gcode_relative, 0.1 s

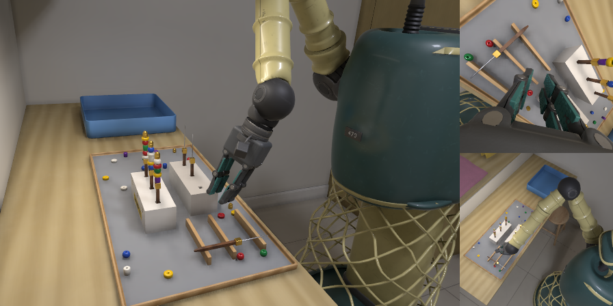R 652 51 109, 36 -17 -92, 38 -87 31, 24. Camera 1023 678 499, -48 -79 -38, -87 50 6

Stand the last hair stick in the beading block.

G91 G1 X-0.3 Y9.0 Z-1.5 A2.5 B-3.8 C-3.3 S24.1
